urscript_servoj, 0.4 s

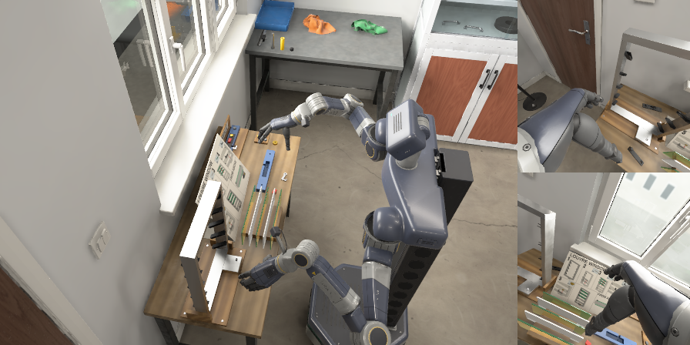R joints 61 84 -56 113 70 -81 50, 497 -196 441, 18 26 -95, 98 0 19, 96, tips 15 -12 123, 21 106 124, 4 106 125, -13 107 122, -28 104 102. L joints 84 73 -66 119 63 -82 89, 467 322 368, 35 -48 -80, -66 -74 16, 96, tips 15 12 123, 21 -106 124, 4 -106 125, -13 -107 122, -28 -104 102. Torso joints 574. Base. Camera 309 996 1617, 14 -65 -74, -98 -20 -1
servoj([1.0620, 1.4616, -0.9811, 1.9744, 1.2274, -1.4160, 0.8697]) # right
rq_move(0) # right
set_thumb([0.015, -0.012, 0.123]) # right
set_index([0.021, 0.106, 0.124]) # right
set_middle([0.004, 0.106, 0.125]) # right
set_ring([-0.013, 0.107, 0.122]) # right
set_little([-0.028, 0.104, 0.102]) # right
servoj([1.4683, 1.2784, -1.1550, 2.0791, 1.0939, -1.4358, 1.5499]) # left
rq_move(0) # left
set_thumb([0.015, 0.012, 0.123]) # left
set_index([0.021, -0.106, 0.124]) # left
set_middle([0.004, -0.106, 0.125]) # left
set_ring([-0.013, -0.107, 0.122]) # left
set_little([-0.028, -0.104, 0.102]) # left
set_torso([0.574])
set_base([0.000, 0.000, 0.0000])

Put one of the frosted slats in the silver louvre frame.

servoj([1.0543, 1.4843, -0.9639, 1.9625, 1.2464, -1.4274, 0.8733]) # right
servoj([1.4608, 1.3009, -1.1329, 2.0751, 1.1178, -1.4495, 1.5563]) # left
set_torso([0.527])
